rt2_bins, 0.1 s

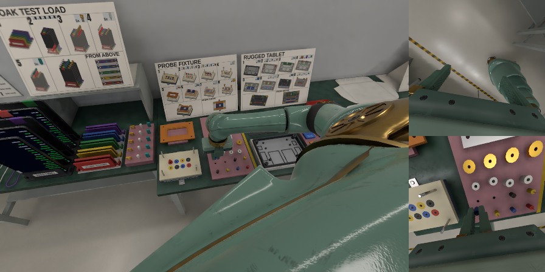R 339 -297 65, 1 0 -100, -48 -88 0, 10. L 322 471 254, 0 0 -100, 0 -100 0, 110. Base. Head -38 53. Camera 96 -46 680, 47 -37 -80, -62 -79 0

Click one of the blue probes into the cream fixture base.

0 136 138 138 128 128 128 254 128 128 128 128 128 128 0 128 128 128 128 128
